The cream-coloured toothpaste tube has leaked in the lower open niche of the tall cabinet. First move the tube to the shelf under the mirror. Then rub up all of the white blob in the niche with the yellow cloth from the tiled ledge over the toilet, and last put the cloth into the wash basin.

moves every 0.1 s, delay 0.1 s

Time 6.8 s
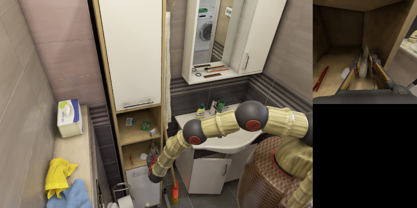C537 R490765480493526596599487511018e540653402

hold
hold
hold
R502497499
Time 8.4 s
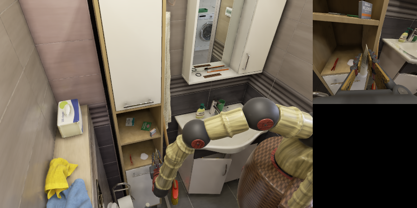C537 R497752452491526596598488512018e537637384

R539458503
R536456509
R535456513501501500500
R534456517501500500500
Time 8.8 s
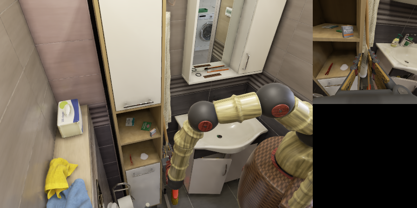C537 R513734454490527596598488513018e540616385

R532456519
R531456522
R530457523501500500500
R529458524
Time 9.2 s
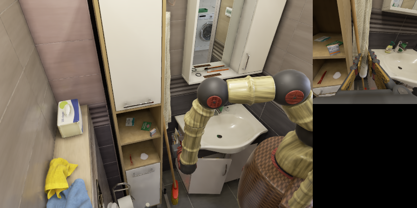C537 R526716462489527596598488514018e547597392

R529458525
R527458526501500500500
R526458527
R526458528
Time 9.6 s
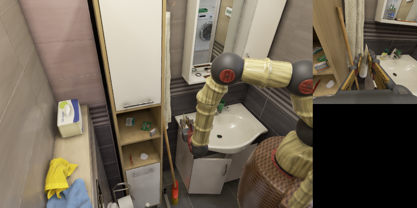C537 R538698473488526596598488515018e558579402

R525459529500500500500
R524459530
R524459531501500500500
R524460532501499500500
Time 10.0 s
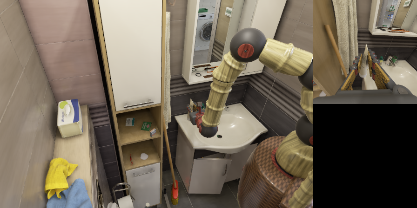C537 R549681486488527596598488516018e573562410

R523460533
R521461534
R521461534500500500500
R519461536
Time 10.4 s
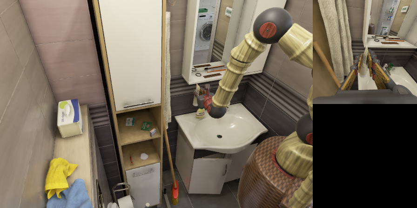C537 R558664501486526596598488517018e591548415

R519462537
R518464538500499500500
R516465539
R512467541
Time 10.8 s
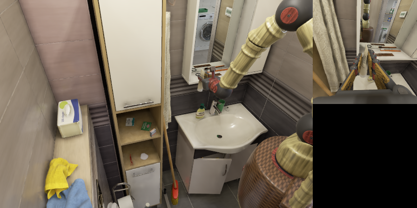C537 R566648518485526595597487519018e606538415

R508472540
R504479532
R502487522
R501493510
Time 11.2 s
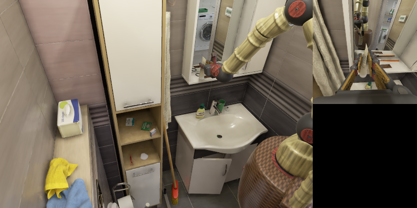C537 R568638534485526595597487519018e613535417

R501496501501499500500
hold
hold
hold
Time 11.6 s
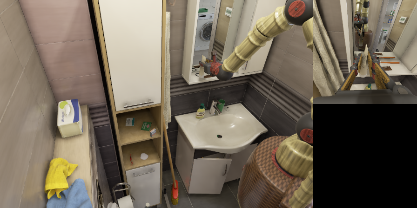C537 R569637535484526595597487519018e614535418

R500499500
R499500500
hold
hold
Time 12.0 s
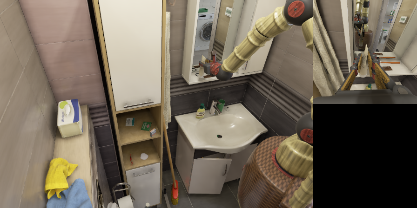C537 R568638536484526595597487519018e613535418

hold
R499502508
R497506519
R495510528
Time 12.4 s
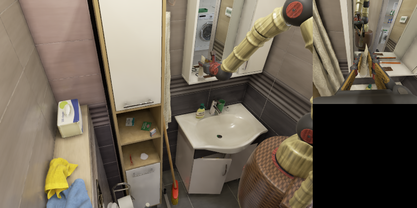C537 R568638538485526595597487519018e613536420

R495511531
R496513526500500501500
R498513517
R500511506
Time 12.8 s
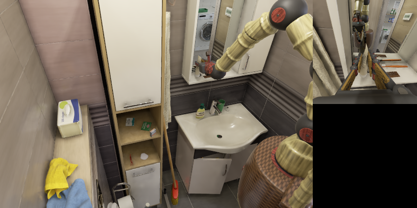C537 R565645551485526595597488519018e609542430

R501510499
R501508497
R500507498
R500505499
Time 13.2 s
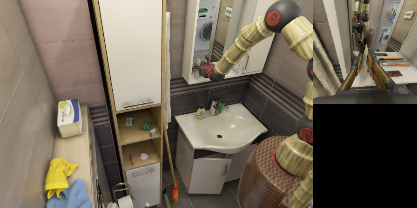C537 R565648552484525596597488519018e607546433

hold
hold
R501503499499500500520
R501501499
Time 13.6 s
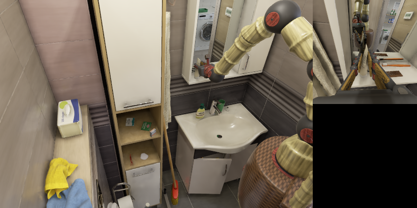C537 R565649552484525596597487519018e607546434

hold
hold
hold
R502496496
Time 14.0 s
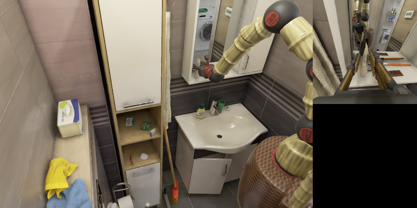C537 R565650552484526595597487519036e607547434

R503495487
R504494477
R506494466499500500500
R506493458499501501500
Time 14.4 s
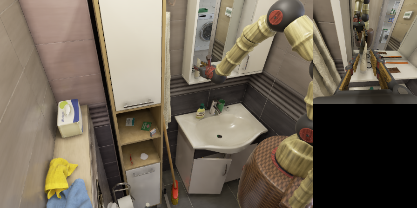C537 R566648545484526595597488519038e608544431

R504494453497503502500
R501496450495504503500
R498497449492506505500
R495499447490508506500
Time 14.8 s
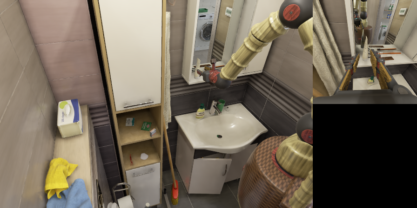C537 R567647524487531594598492516038e610537418

R493498446489508506500
R492499445489508506500
R490498446489509507500
R489498447489509507500
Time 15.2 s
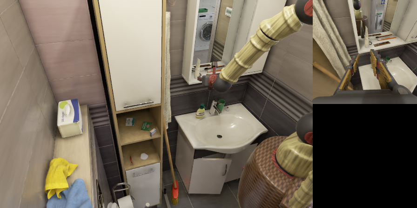C537 R564646501495544590600503504038e612530403

R486498448489508507500
R484498448489508507500
R482497449489508506500
R479497450488508506500
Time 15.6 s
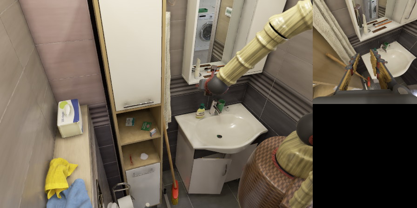C537 R557646478500557582599513490038e614525392

R476497451488508507500
R474497452489508507540
R471497454489508507540
R469497455488509507540
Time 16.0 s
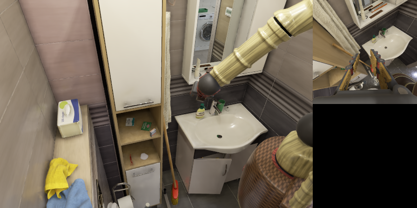C537 R546645456504569572595520476038e614522386

R466496457488509507540
R464496459488508507540
R462497461488508508540
R460496462489508508540
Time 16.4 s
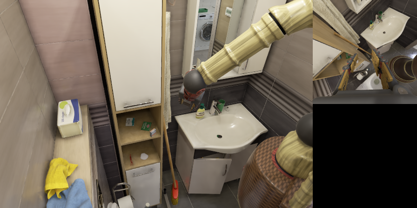C537 R531644438504581559588524460053e609522383

R458496464489508507535
R456497466489508507500
R455497468488508508500
R455497469488508508500
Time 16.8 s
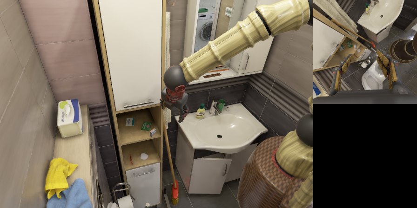C537 R512643422502589545580525446088e600525382

R454496471489508508500
R453497472489507508500
R452498473489507508500
R451498474489508508500
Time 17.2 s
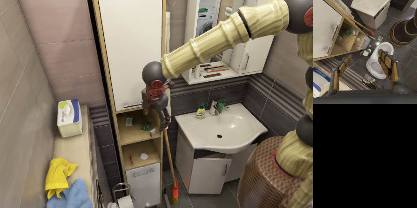C537 R492642410497595530570523433092e589529382

R451498474489508508500
R451498475489508508500
R451498476489508508500
R450499477489508508500
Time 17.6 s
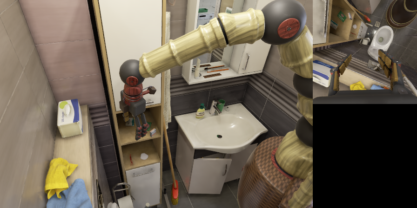C537 R470642399490598516559518421092e577536382

R450499478489508508500
R450500478489508508500
R450500477489508509500
R450499477489508509500
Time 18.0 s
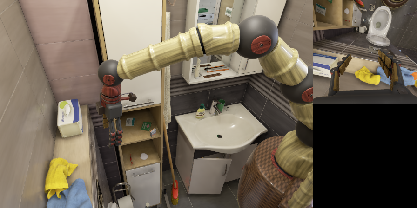C537 R448643389482598502547510412092e564545382

R450499478489508508500
R450501478489508508500
R451501479489508509500
R456501480490507508500
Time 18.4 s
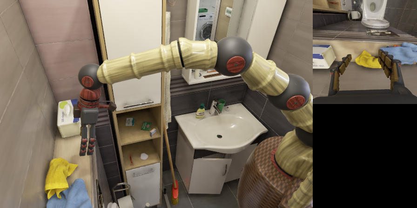C537 R426643379472595489535500406092e552558382

R466499485492505507500
R478499490495504505500
R490497495497502503500
hold
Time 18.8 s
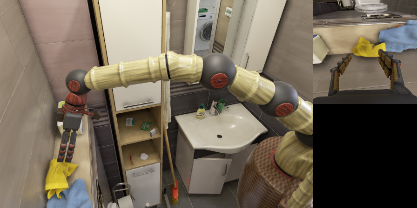C537 R412644374464592483528493404092e544570381

hold
hold
hold
hold
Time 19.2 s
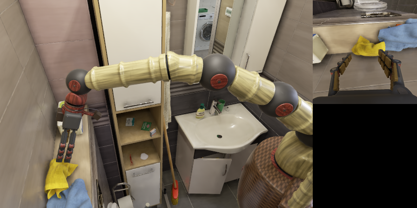C537 R412644373463591482529492404092e543571382

hold
R503497500
R504497500
hold
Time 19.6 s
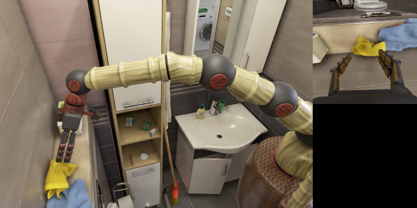C537 R412644373463591482529493404092e543571382

hold
hold
R498507499500500501494
R494516497
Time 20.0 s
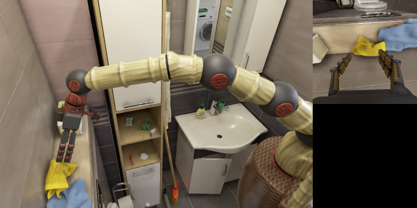C537 R412644373463591482529493404092e543571382

R491526495
R489529495
R492529496
R497525498
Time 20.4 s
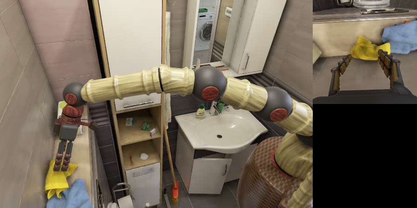C537 R406656372463591482529493404087e538580381

R502519499
R504515500
R503511500
R503509500
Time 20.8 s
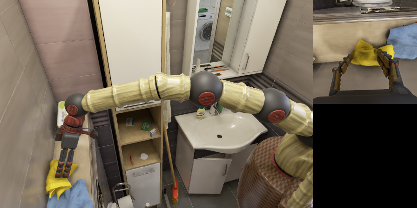C537 R406665371463591482529493404086e537585381

R502506499
hold
hold
hold
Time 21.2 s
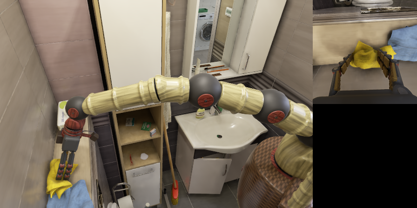C537 R405668371463591482529493404086e536586381

hold
R503498500
R504498500
hold
